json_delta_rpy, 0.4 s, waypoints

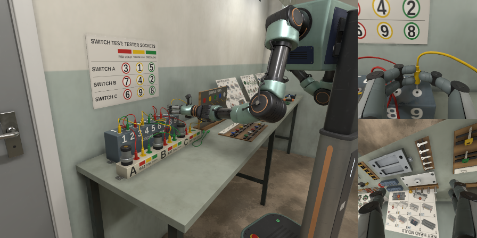R 428 -293 223, 42 -15 -89, -6 98 -19, 126, tips 0 -75 146, 12 74 147, -12 74 147. L 537 443 170, 94 35 -2, 34 -94 -4, 4, tips 0 11 129, 12 -10 131, -12 -11 131. Base. Camera -403 1020 420, 80 -54 -28, -56 -83 1

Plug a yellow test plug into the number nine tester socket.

{"right": {"position": {"x": 0.1, "y": 0.0, "z": 0.1}, "index": {"index_x": 0.0, "index_y": -0.1, "index_z": 0.0}, "middle": {"middle_x": 0.0, "middle_y": -0.1, "middle_z": 0.0}}, "left": {"position": {"x": -0.1, "y": 0.0, "z": 0.1}, "grip": 0.00, "thumb": {"thumb_x": 0.0, "thumb_y": -14.9, "thumb_z": -10.0}, "index": {"index_x": 0.0, "index_y": 13.9, "index_z": -8.4}, "middle": {"middle_x": 0.0, "middle_y": 13.0, "middle_z": -7.4}}, "base": {"forward": -0.1, "left": 0.2, "turn_left": 0.0}}
